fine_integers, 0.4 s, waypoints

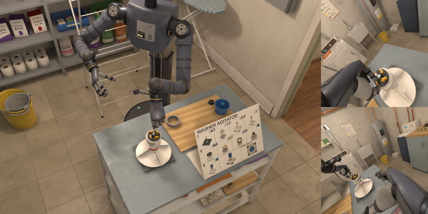R 503 -35 290, -12 88 -47, 99 13 0, 96, tips 15 -12 123, 21 106 124, 4 106 125, -13 107 122, -28 104 102. L 600 291 225, 0 0 -100, -86 -51 0, 4, tips 15 -33 124, 15 -61 126, 6 -44 74, -10 -40 66, -21 -39 59. Base. Camera 1506 731 1455, -62 -28 -73, -43 90 2
50346,-3462,28971,-14378,-16399,-8644,9600,1496,-1205,12306,2109,10566,12423,397,10634,12532,-1252,10670,12162,-2814,10437,10222,59981,29119,22492,-27305,15532,-42,416,1490,-3294,12422,1545,-6070,12552,627,-4350,7422,-962,-4045,6602,-2140,-3945,5925,0,0,0

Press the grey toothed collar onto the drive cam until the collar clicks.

50330,-3425,28974,-14379,-16400,-8645,9600,1492,-1200,12307,2112,10562,12425,393,10631,12533,-1256,10666,12164,-2816,10434,10224,59622,29096,19757,-27745,14811,72,384,1458,-3321,12410,1571,-6083,12492,622,-4353,7435,-964,-4051,6575,-2085,-3949,5871,-2,10,1
